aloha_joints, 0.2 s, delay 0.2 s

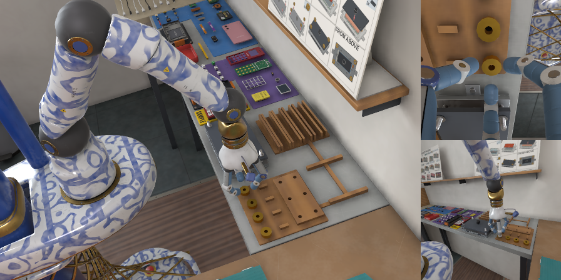R joints 50 28 27 120 -23 36 -150, 408 -182 890, 0 -2 -100, -80 60 -1, 32, tips 0 -24 146, 21 12 146, -21 12 146. Torso joints 541. Base. Camera 189 -841 1695, 18 72 -68, 91 -38 -17
[0.869, 0.492, 0.468, 2.097, -0.401, 0.626, -2.620, 0.23, 0.000, -0.024, 0.146, 0.021, 0.012, 0.146, -0.021, 0.012, 0.146, 0.541, 0.000, 0.000, 0.000]

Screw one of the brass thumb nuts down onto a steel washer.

[0.857, 0.536, 0.448, 2.104, -0.424, 0.576, -2.605, 0.23, 0.000, -0.023, 0.146, 0.022, 0.012, 0.146, -0.021, 0.013, 0.146, 0.541, 0.000, 0.000, 0.000]
